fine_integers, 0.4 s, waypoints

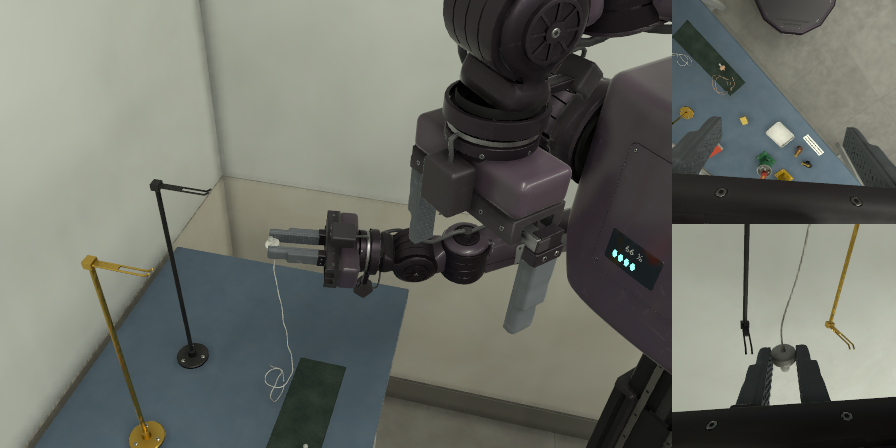R 374 -420 339, 87 -48 12, 50 84 -21, 21. L 374 -40 593, 0 0 -100, 0 100 0, 110. Camera 651 220 927, -40 -67 -62, -86 51 1
37383,-42020,33908,2183,14641,-5898,2066,37365,-4028,59296,0,-31403,-33,11000

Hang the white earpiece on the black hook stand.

38576,-43926,36836,4638,12705,-6606,1405,37378,-4039,59274,-3,-31408,-17,11000
